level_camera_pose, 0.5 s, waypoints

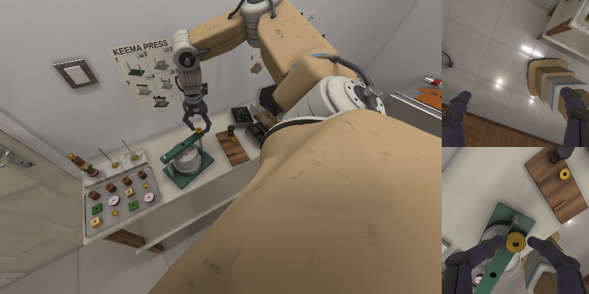R -92 471 465, 1 100 0, 96 0 -28, 34, tips 0 -25 146, 0 25 147. L -507 315 -239, 0 100 0, 56 0 83, 126, tips 0 75 146, 0 -74 147. Base. Head -56 52. Camera 660, 0 79 62, 100 0 0
R477618366501600500596500472034t500500500i500500500 L373579190500600500556500583126t500500500i500500500 B500500500 E500500

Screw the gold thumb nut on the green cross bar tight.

R477618366501600500565500576034t500501500
